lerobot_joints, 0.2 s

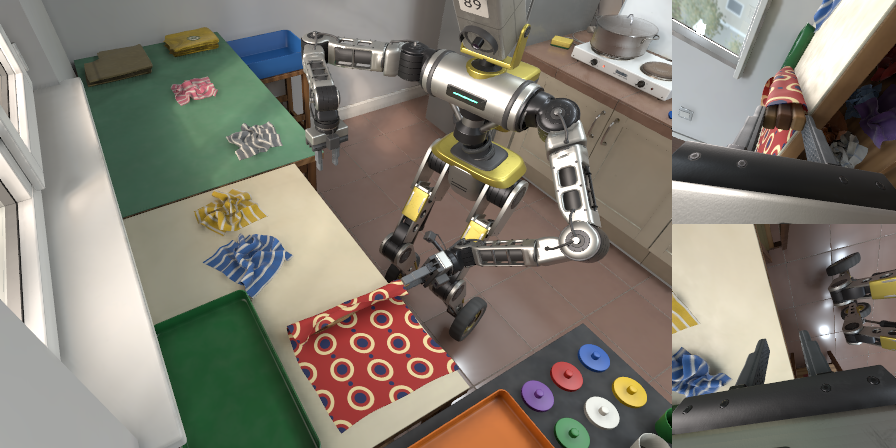R joints 92 62 -92 119 91 -89 -18, 380 -243 142, 0 0 -100, -97 26 0, 40. L joints 50 46 -109 103 -62 -68 -126, 482 147 27, 97 -25 0, -7 -28 -96, 47. Torso joints 375. Base. Camera 1061 494 919, -49 -50 -72, -72 70 0
{"right_j1.pos": 91.8, "right_j2.pos": 61.8, "right_j3.pos": -91.7, "right_j4.pos": 119.2, "right_j5.pos": 90.8, "right_j6.pos": -89.4, "right_j7.pos": -17.7, "right_grip.pos": 37, "left_j1.pos": 50.3, "left_j2.pos": 45.6, "left_j3.pos": -108.9, "left_j4.pos": 103.1, "left_j5.pos": -61.7, "left_j6.pos": -67.7, "left_j7.pos": -126.0, "left_grip.pos": 43, "t1.pos": 374.6, "forward.pos": 0.0, "left.pos": 0.0, "turn_left.pos": 0.0}

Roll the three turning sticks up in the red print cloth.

{"right_j1.pos": 91.8, "right_j2.pos": 61.8, "right_j3.pos": -91.7, "right_j4.pos": 119.2, "right_j5.pos": 90.7, "right_j6.pos": -89.4, "right_j7.pos": -17.7, "right_grip.pos": 37, "left_j1.pos": 49.1, "left_j2.pos": 46.5, "left_j3.pos": -107.1, "left_j4.pos": 103.2, "left_j5.pos": -62.3, "left_j6.pos": -66.3, "left_j7.pos": -116.5, "left_grip.pos": 7, "t1.pos": 374.6, "forward.pos": 0.0, "left.pos": 0.0, "turn_left.pos": 0.0}
